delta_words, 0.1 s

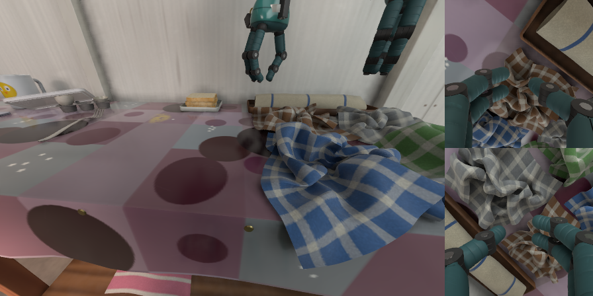R 295 -4 323, 1 100 -1, -64 0 -77, 30, tips 0 -24 145, 12 23 146, -12 23 146. L 103 16 411, 0 100 1, 89 0 46, 22, tips 0 20 145, 12 -19 147, -12 -19 147. Base. Head 6 29. Camera 925, 0 48 88, 100 0 0

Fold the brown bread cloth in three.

R right 3 up 1 near 2 cw 4 open 1t500499500i500500500m500500500 L down 2 near 2 cw 9 open 1t500501500i500500500m500501500 B500500500 E500500
